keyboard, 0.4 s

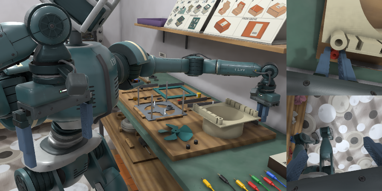R -146 233 404, 0 100 0, -60 0 -80, 110. L 506 443 994, 0 100 1, -37 0 93, 16. Base. Camera 1333, 0 33 95, 100 -1 0

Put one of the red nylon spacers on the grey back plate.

L> d20 r19 s63 i1 q14 l3 x16
